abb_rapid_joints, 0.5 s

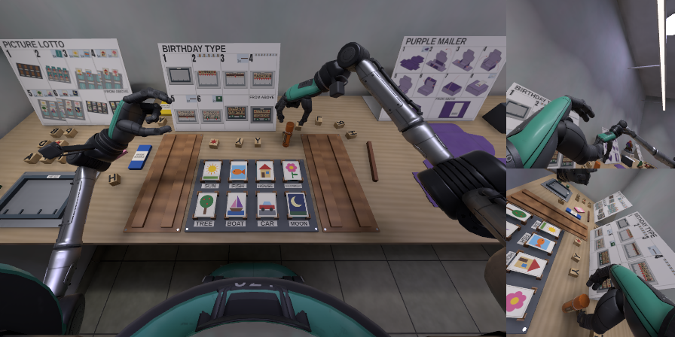R joints 62 32 -43 78 79 -78 -41, 583 -127 125, 0 0 -100, 34 94 1, 50, tips 15 14 124, 23 79 126, 6 79 125, -10 40 62, -21 39 57. L joints 4 26 13 103 135 -63 -28, 454 206 244, 0 -100 0, -77 0 -64, 50, tips 15 -14 125, 23 -80 125, 6 -80 126, -10 -40 66, -21 -39 59. Torso joints 252. Base. Head 0 48. Camera 127 0 493, 57 0 -82, 0 -100 0
T_ROB_R: MoveAbsJ [61.8,32.3,-42.7,78.1,79.0,-78.2,-40.9], vmax, fine, tool0;
T_ROB_R: g_MoveTo 49.7;
T_ROB_R: Set_thumb [15.2,14.2,124.5];
T_ROB_R: Set_index [23.3,78.6,125.6];
T_ROB_R: Set_middle [6.4,79.3,124.9];
T_ROB_R: Set_ring [-9.9,40.1,62.1];
T_ROB_R: Set_little [-21.5,39.5,57.1];
T_ROB_L: MoveAbsJ [4.4,25.7,12.8,102.7,134.7,-62.5,-28.4], vmax, fine, tool0;
T_ROB_L: g_MoveTo 50.3;
T_ROB_L: Set_thumb [15.0,-14.2,124.8];
T_ROB_L: Set_index [23.4,-79.5,125.4];
T_ROB_L: Set_middle [6.2,-79.6,125.7];
T_ROB_L: Set_ring [-9.7,-40.1,65.8];
T_ROB_L: Set_little [-21.2,-38.6,59.4];
Set_torso [251.8];
Set_base [0.0,0.0,0.0];
Set_head [0.1,48.4];

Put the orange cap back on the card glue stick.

T_ROB_R: MoveAbsJ [59.3,45.2,-36.0,91.7,86.8,-84.6,-37.7], vmax, fine, tool0;
T_ROB_R: g_MoveTo 50.6;
T_ROB_R: Set_thumb [15.4,14.1,124.5];
T_ROB_R: Set_index [23.3,78.9,125.6];
T_ROB_R: Set_middle [6.3,79.7,124.9];
T_ROB_R: Set_ring [-9.8,40.0,65.9];
T_ROB_R: Set_little [-21.2,39.0,59.5];
T_ROB_L: MoveAbsJ [4.4,25.7,12.8,102.4,134.7,-62.7,-28.5], vmax, fine, tool0;
T_ROB_L: g_MoveTo 50.6;
T_ROB_L: Set_thumb [14.9,-13.6,124.8];
T_ROB_L: Set_index [23.4,-79.4,125.4];
T_ROB_L: Set_middle [6.2,-79.7,125.7];
T_ROB_L: Set_ring [-9.7,-40.0,65.8];
T_ROB_L: Set_little [-20.5,-38.7,58.7];
Set_base [-0.1,0.0,0.0];
